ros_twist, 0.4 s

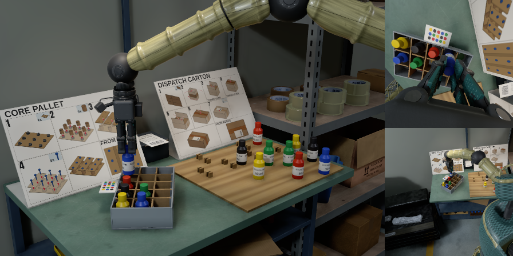R 993 -90 169, 0 0 -100, 36 -93 0, 19. Base. Camera 368 1042 670, 33 -88 -33, -94 -35 0

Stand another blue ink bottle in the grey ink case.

twist: {linear: {x: -0.002, y: -0.001, z: -0.115}, angular: {x: 0.00, y: 0.00, z: 0.00}}
gripper: {position: 0.015}
cmd_vel: {linear: {x: 0.000, y: 0.000}, angular: {z: 0.000}}
